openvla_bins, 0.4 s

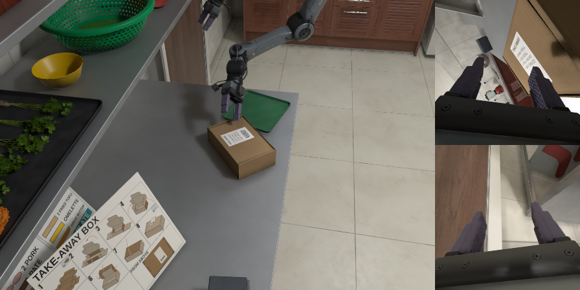R -75 -633 2155, -51 73 46, 34 66 -67, 70. L 52 -125 1641, -12 93 -35, 60 35 72, 70. Base. Camera 1155, -5 -74 -67

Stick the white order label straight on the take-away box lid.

128 128 128 128 128 128 189 128 96 117 128 128 128 189 128 128 128
